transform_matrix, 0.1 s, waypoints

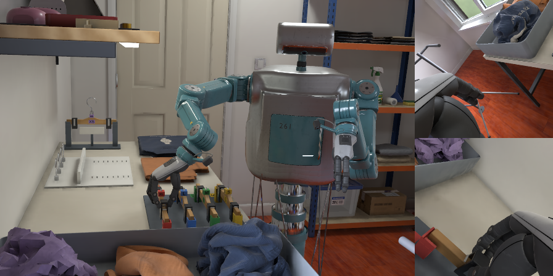R 658 -374 87, 1 -3 -100, 38 -93 3, 15, tips 15 31 124, 25 61 125, 5 61 125. L 545 118 163, 0 0 -100, -100 0 0, 96, tips 15 12 123, 21 -106 124, 4 -106 125. Base. Camera 1860 -55 548, -96 -16 -21, -17 98 4
right matrix: 0.926 0.376 0.008 0.658 0.376 -0.926 -0.026 -0.374 -0.002 0.027 -1.000 0.087; gripper: 0.015; thumb: 0.015 0.031 0.124; index: 0.025 0.061 0.125; middle: 0.005 0.061 0.125
left matrix: 0.000 -1.000 0.000 0.545 -1.000 0.000 0.000 0.118 0.000 0.000 -1.000 0.163; gripper: 0.096; thumb: 0.015 0.012 0.123; index: 0.021 -0.106 0.124; middle: 0.004 -0.106 0.125
base: 0.000 0.000 0.000

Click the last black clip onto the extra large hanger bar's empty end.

right matrix: 0.929 0.369 0.008 0.657 0.369 -0.929 -0.017 -0.374 0.001 0.019 -1.000 0.066; gripper: 0.000; thumb: 0.019 0.067 0.106; index: 0.020 0.041 0.117; middle: 0.005 0.042 0.117
left matrix: 0.000 -1.000 0.000 0.545 -1.000 0.000 0.000 0.118 0.000 0.000 -1.000 0.164
